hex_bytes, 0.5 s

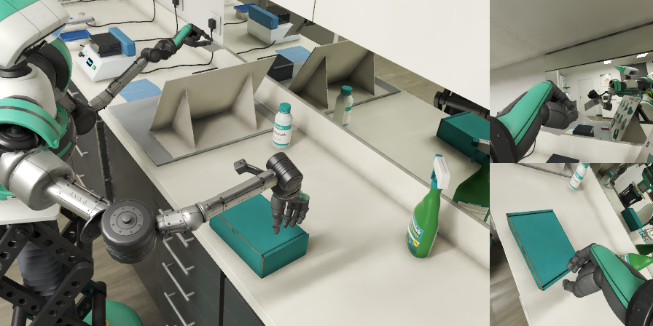R 123 807 893, -7 99 -15, 37 17 91, 22, tips 15 28 125, 21 66 126, 4 65 125, -13 66 121, -28 69 109. L -98 684 1725, 87 37 33, -11 79 -61, 0, tips 15 -40 124, 17 -51 125, 6 -44 63, -10 -42 56, -22 -42 51. Base. Camera 956, 3 58 82, 100 -5 0

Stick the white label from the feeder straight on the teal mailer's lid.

800800800800800800C42800800800800800800800800800800800800800800800CB15FB455800800800FFF80B7F27FD8008008008007F38018067ED7ED800800800800800800
